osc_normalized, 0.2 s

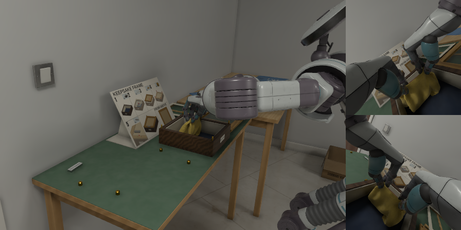R 648 168 139, 32 20 -93, 81 45 38, 0, tips 22 45 154, 31 63 155, 5 59 151. L 633 261 141, 39 -8 -92, -91 14 -39, 0, tips 23 -44 154, 30 -64 155, 4 -60 154. Base. Camera -117 1373 637, 58 -74 -34, -78 -62 3

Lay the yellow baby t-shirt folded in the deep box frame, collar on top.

[-0.025, -0.006, -0.012, 0.001, 0.006, 0.006, 1.00, 0.000, 0.000, 0.000, 0.000, 0.000, 0.000, 0.000, 0.000, 0.000, -0.026, -0.005, -0.016, -0.003, 0.014, 0.000, 1.00, 0.000, 0.000, 0.000, 0.000, 0.000, 0.000, 0.000, 0.000, 0.000, 0.000, 0.000, 0.000]
